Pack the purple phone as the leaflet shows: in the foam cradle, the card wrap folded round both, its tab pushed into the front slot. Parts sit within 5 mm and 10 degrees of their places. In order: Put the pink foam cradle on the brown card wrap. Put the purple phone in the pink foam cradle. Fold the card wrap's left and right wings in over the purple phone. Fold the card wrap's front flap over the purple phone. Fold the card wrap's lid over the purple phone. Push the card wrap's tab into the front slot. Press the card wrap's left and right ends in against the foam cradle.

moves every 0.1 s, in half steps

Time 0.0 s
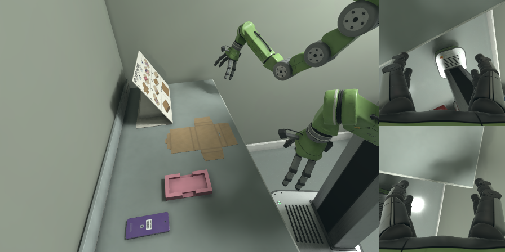C539 R545628545455589502469483594126t518426647i518574647m482574647r482426647e616606488 L576628357489598517533487593126t518574647i518426647m482426647r482574647e654597347

R501498499 L502500496
L475514449477502510500
L434536376438508524500
L405532329412514535500
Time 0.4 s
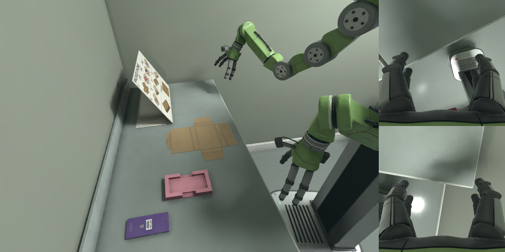C539 R545628545455589501469483594126t518426647i518574647m482574647r482426647e616605489 L567633340480598491537516592126t518574647i518426647m482426647r482574647e652599347

L395506322404518537500
L385472367401528540500
L370444435402546541500
L365420486404556540500
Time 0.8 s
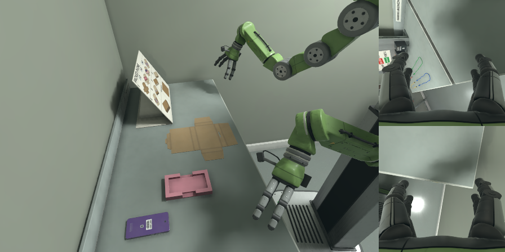C539 R545628545455589502469483594126t518426647i518574647m482574647r482426647e616605489 L541626317448564444542576549126t518574647i518426647m482426647r482574647e648607346

L371404502406554540500
L384398507409550537500
L396402509410546532500
L412414502410540526500
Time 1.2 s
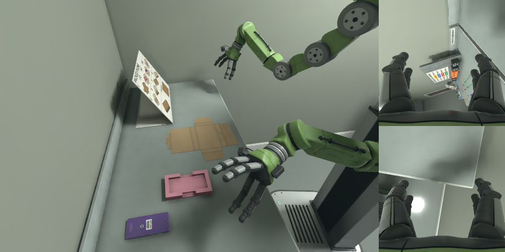C539 R545628545455589501469483594126t518426647i518574647m482574647r482426647e616605489 L517604318419510442527594479126t518574647i518426647m482426647r482574647e643612346

L425430493411536519500
L440456476412532508500
L451482458414528498500
L460500501420536493500
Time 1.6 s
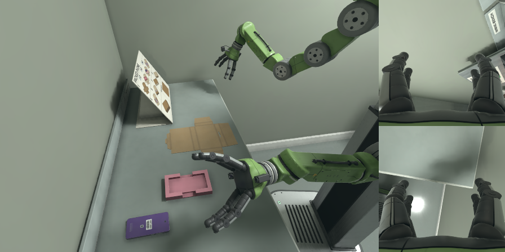C539 R545628545455589501469483594126t518426647i518574647m482574647r482426647e616605489 L504595313409478465514564424126t518574647i518426647m482426647r482574647e638617346

L467504585427554489500
L489502662433570486500
L519500706435580486500
Re500502500 L550520707437582476500e517484504
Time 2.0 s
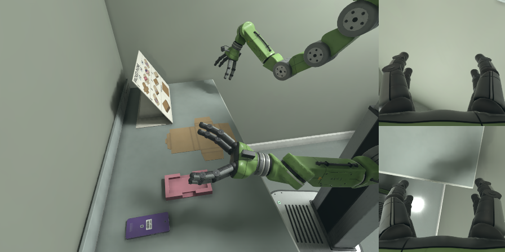C539 R545628545455589502469483594126t518426647i518574647m482574647r482426647e616605489 L503596349404484522475523406126t518574647i518426647m482426647r482574647e638620346

L570552683436578463500
L588590634433564451500
L599616583429550443500
R502496496 L607624524425534436500
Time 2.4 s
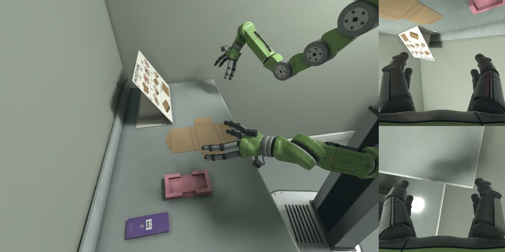C539 R545628545455589501469483594126t518426647i518574647m482574647r482426647e616606489 L521617375424536554441496419126t518574647i518426647m482426647r482574647e643616346

L613620469421518432500
L618598416418500432500
L623572373413484436500
L595538385431482452500
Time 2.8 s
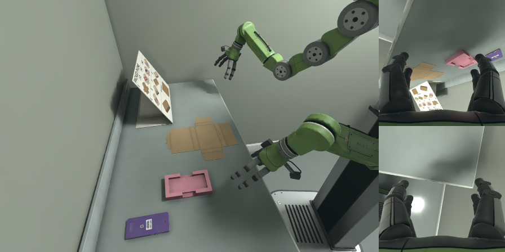C539 R545628545455589501469483594126t518426647i518574647m482574647r482426647e616606489 L546637356452586516438479425126t518574647i518426647m482426647r482574647e648610347

L548514440464488476500
L512504481
L502502496
hold
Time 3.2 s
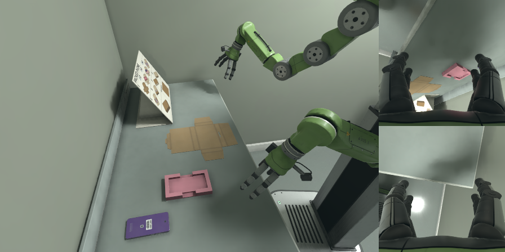C539 R545628545455589501469483594126t518426647i518574647m482574647r482426647e616606489 L549638351457590507439476425126t518574647i518426647m482426647r482574647e649609346

hold
hold
L506498497
hold
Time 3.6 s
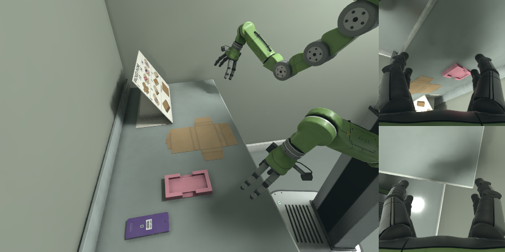C539 R545628545455589501469483594126t518426647i518574647m482574647r482426647e616606489 L550638351457590507439476425126t518574647i518426647m482426647r482574647e649609346

hold
hold
R501492499 L501494499e497492500
R501478499e500480500 L501480499e497476500
R503462497e500462500 L503464497e497460500
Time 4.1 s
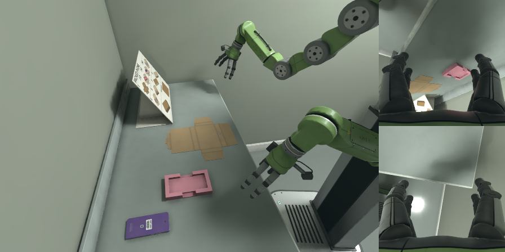C539 R545627545455589501469483594126t518426647i518574647m482574647r482426647e616604489 L549636351457590507439476425126t518574647i518426647m482426647r482574647e649607346

R503448497e500452500 L503450497e497450500
R503442497e499448501 L503444497e494448500
R503444497e499450501 L501446499e494450500
R500450497e500452500 L501452499e497452500
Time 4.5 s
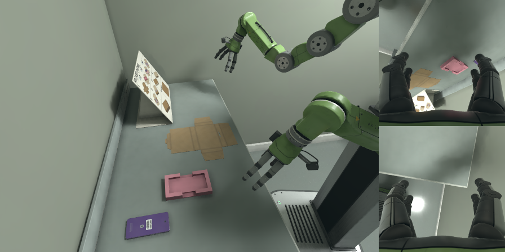C539 R545616545455589502469483594126t518426647i518574647m482574647r482426647e615594489 L550625351457590507439476425126t518574647i518426647m482426647r482574647e649596346

R500464497e500458497 L501466499e500458500
R501482499 L503484497e500476500
hold
R503498497
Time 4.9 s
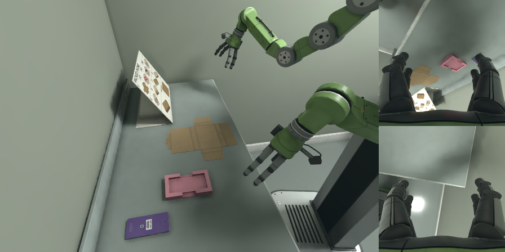C539 R545611545455589501469483594126t518426647i518574647m482574647r482426647e616588488 L550621351457590507439476425126t518574647i518426647m482426647r482574647e649591346

L500496497500500500500
hold
hold
R499500493503496500500
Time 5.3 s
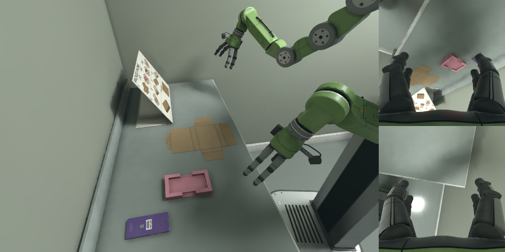C539 R545611545455589501469483594126t518426647i518574647m482574647r482426647e616588488 L549621351457590507439476425126t518574647i518426647m482426647r482574647e649591346

R495504480504488499500
R486514458509476498500
R478522438514460498500
R472530417519446497500
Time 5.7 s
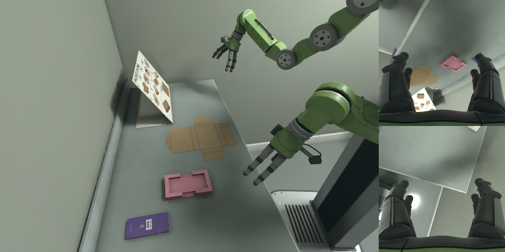C539 R542614537456590500454478586126t518426647i518574647m482574647r482426647e615591485 L550621351457590506439476425126t518574647i518426647m482426647r482574647e649591346

R472536398523434495500
R472540381526422495500
R477542369527414497500
R486544361528406498500
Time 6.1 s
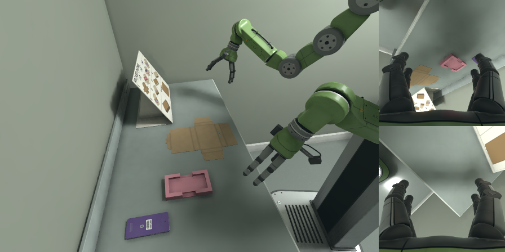C539 R536623514461592494417467545126t518426647i518574647m482574647r482426647e615597473 L549621351457590506439476425126t518574647i518426647m482426647r482574647e649591346

R497542356528400498500
R504540354528398498500
R514536359528398501500
R522530368525400501500
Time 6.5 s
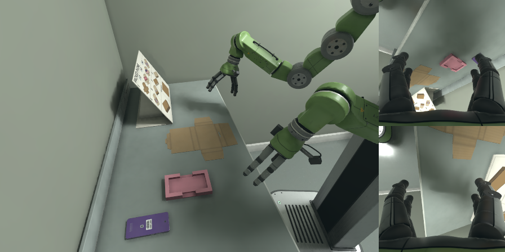C539 R537632484468594488410466471126t518426647i518574647m482574647r482426647e620602459 L549621351457590506439476425126t518574647i518426647m482426647r482574647e649591346

R530526380523406501500
R532520397518414502500
R533516412515424502500
R530510429513436502500
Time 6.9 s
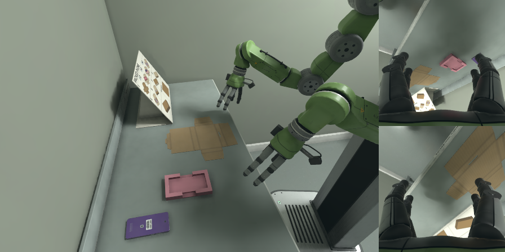C539 R543636462475596485446474420126t518426647i518574647m482574647r482426647e627606451 L549621351457590507439476425126t518574647i518426647m482426647r482574647e649591346

R526508446510452502500
R518506464507466502500
R511502482503482500500
R505500493500494500500
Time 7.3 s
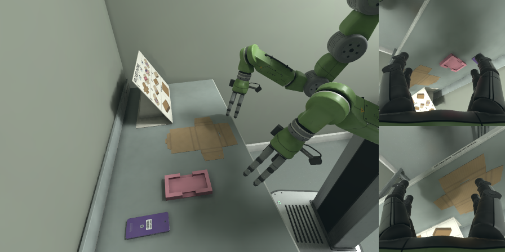C539 R547638453478596485470479407126t518426647i518574647m482574647r482426647e631607449 L550621351457590507439476425126t518574647i518426647m482426647r482574647e649591346

hold
hold
hold
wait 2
R503496500
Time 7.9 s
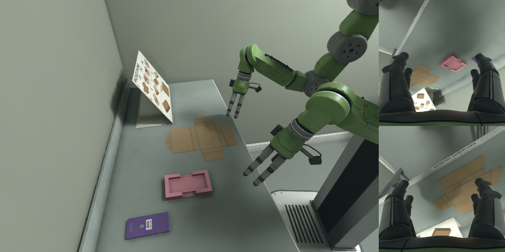C539 R547638453478596485470478407126t518426647i518574647m482574647r482426647e631607449 L549621351457590507439476425126t518574647i518426647m482426647r482574647e649591346

hold
hold
R503498500
B504499499
B512497497
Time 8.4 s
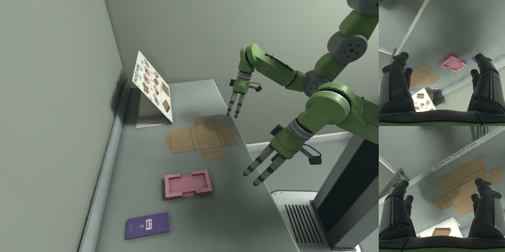C539 R547637453478596485470478407126t518426647i518574647m482574647r482426647e631607449 L549621351457590507438476425126t518574647i518426647m482426647r482574647e648591346

B523495494
B533492492
B543490490
B550488488
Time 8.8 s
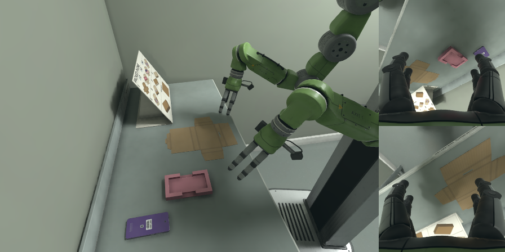C539 R537637459477596485468478408126t518426647i518574647m482574647r482426647e619607453 L537621357457590508437476426126t518574647i518426647m482426647r482574647e635591351

B554487486
B555486486
B554486486
B551487487
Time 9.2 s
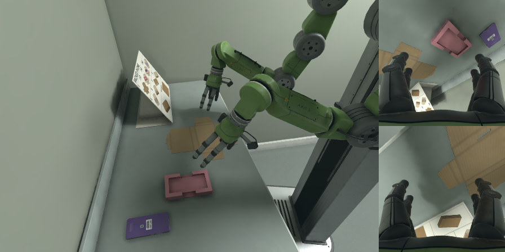C539 R516638472478596486464478409126t518426647i518574647m482574647r482426647e599607462 L512621370458590509434476429126t518574647i518426647m482426647r482574647e611591359

B546489489
B538491491
B529493493
B518496495
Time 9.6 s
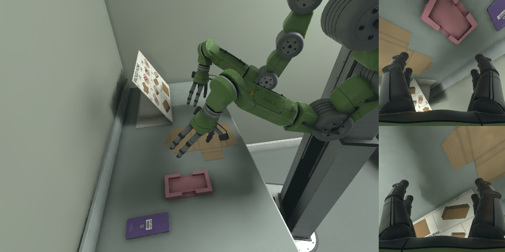C539 R502638482477596486462478410126t518426647i518574647m482574647r482426647e586607469 L495621380458590510432476431126t518574647i518426647m482426647r482574647e594591366

hold
hold
hold
hold
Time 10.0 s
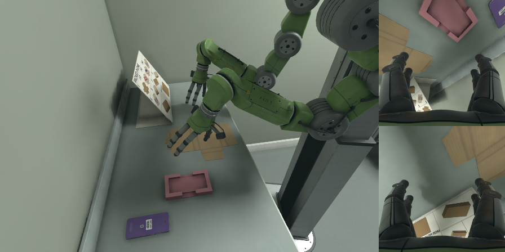C539 R502637482477596487461478410126t518426647i518574647m482574647r482426647e584607470 L494621380458590511432476431126t518574647i518426647m482426647r482574647e593591366

hold
hold
hold
hold
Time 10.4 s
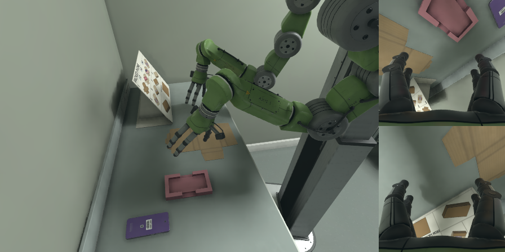C539 R501638482477596487461478410126t518426647i518574647m482574647r482426647e584607470 L493621380458590511432476431126t518574647i518426647m482426647r482574647e592591366

hold
hold
L502500496501496499500r500499500
L488514478506476495500t500495500i500505500m500505500r500495500
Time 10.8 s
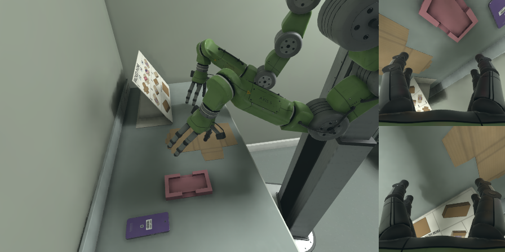C539 R502637482477596487461478410126t518426647i518574647m482574647r482426647e584607470 L494621380458590511432477430126t518574647i518426647m482426647r482574647e592591366

L473530459512452489500
L463546442516440488500t500495500i500505500m500505500r500496500
L459554432516438488500t500497500i500504500m500504500r500496500
L464558435515436489500t500497500e456512500
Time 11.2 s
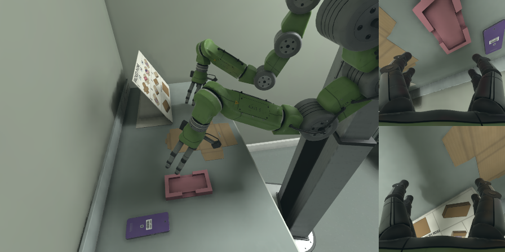C539 R501637482477596487461478410126t518426647i518574647m482574647r482426647e584607470 L487630369463593505462490408119t518568647i518433647m482433647r482567647e584591367

L471554445512436492500t500500501i500503501m500503501r500497501e462510497
L480548464510436493500t500491502i500515503m500515503r500485503e470506497
L489538480510440493500t500499500i500501500m500501500r500499500e477500499
L499522493506462497500t500493501i500510501m500510501r500490501e487500501
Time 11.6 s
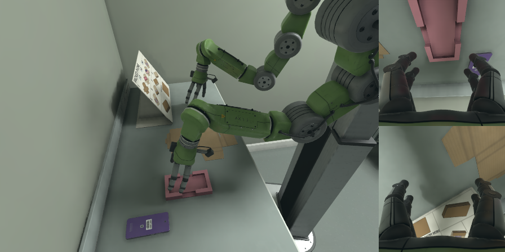C539 R501637482477596487461478410126t518426647i518574647m482574647r482426647e584607470 L482640361469595498506500400104t518562648i518442649m482442649r482558649e578593366

L501506499501486499500t500503499i500493498m500493498r500507498e496500501
hold
Lt500504498
hold
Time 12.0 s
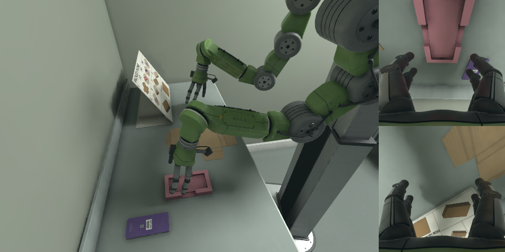C539 R501637482477596487461478410126t518426647i518574647m482574647r482426647e584607470 L482641360470595496512500401112t518564647i518436647m482436647r482564647e577593366

hold
hold
L500498500
hold
hold
